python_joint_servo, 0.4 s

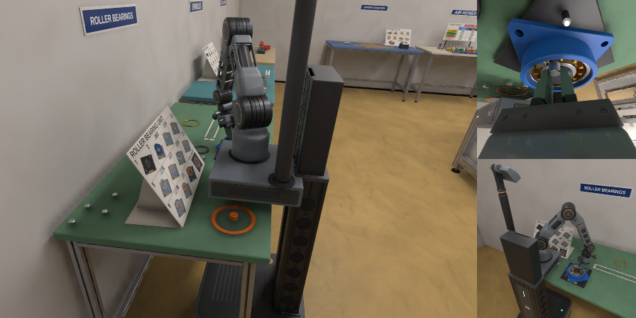R joints 64 33 124 -17 41 -20, 165 -298 81, -29 17 -94, -50 -87 -1, 16. Torso joints 585. Base. Camera 8 1005 677, 8 -87 -49, -99 -12 5
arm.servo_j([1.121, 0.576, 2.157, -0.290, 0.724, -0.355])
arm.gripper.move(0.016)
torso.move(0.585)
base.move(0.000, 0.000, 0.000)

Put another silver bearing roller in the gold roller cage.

arm.servo_j([1.121, 0.622, 2.150, -0.304, 0.685, -0.336])
arm.gripper.move(0.008)
